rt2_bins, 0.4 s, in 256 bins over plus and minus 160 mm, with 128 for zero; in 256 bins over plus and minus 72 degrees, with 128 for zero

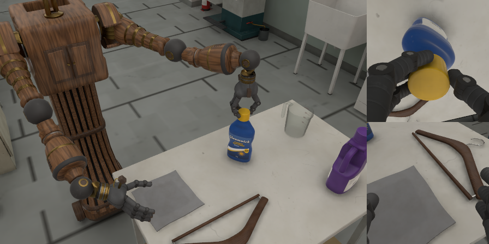R 807 50 131, 39 84 -38, 91 -41 3, 121, tips 0 -70 145, 23 68 147, 0 68 147, -23 68 147. L 701 548 261, 4 -3 -100, 45 89 -1, 40, tips 0 31 144, 23 -3 146, 0 -27 146, -23 -23 146. Camera 1461 -161 1049, -67 37 -64, 50 87 -2

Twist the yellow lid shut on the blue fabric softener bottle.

0 130 125 128 128 128 128 12 128 128 128 128 128 128 128 128 128 128 128 128 132 125 128 128 128 128 203 128 128 128 128 128 128 128 128 128 128 128 128
